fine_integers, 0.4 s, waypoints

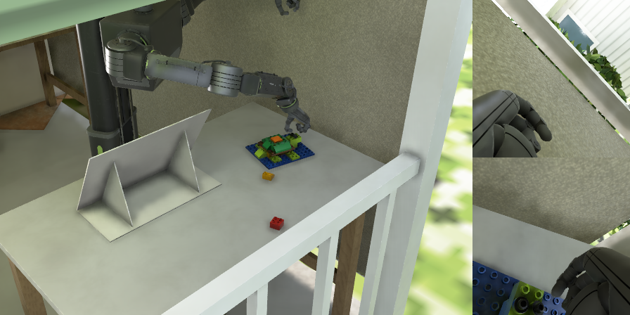R 547 105 67, -16 -6 -99, 87 46 -17, 14, tips 14 21 91, 14 59 92, 5 37 62, -9 34 55, -18 32 50. L 469 341 414, 48 -13 -87, -84 22 -50, 11, tips 14 -22 90, 14 -56 91, 5 -37 62, -8 -34 55, -18 -33 50. Base. Camera 819 -1597 1077, -23 81 -55, 96 28 0
54679,10474,6667,-15751,-25908,2049,1388,1383,2108,9083,1398,5852,9196,522,3660,6236,-857,3392,5526,-1796,3247,4972,46941,34105,41355,-16809,21913,-5855,1130,1411,-2250,9048,1440,-5597,9125,541,-3683,6244,-840,-3370,5525,-1802,-3296,4970,0,0,0

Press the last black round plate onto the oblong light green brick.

54724,10795,5701,-17719,-24342,2608,1403,1372,2090,9083,1348,5897,9262,521,3662,6247,-862,3396,5521,-1770,3238,4970,46937,34086,41360,-16803,21913,-5858,1116,1417,-2256,9049,1481,-5594,9121,539,-3700,6189,-847,-3407,5485,-1766,-3299,4937,-3,-10,3
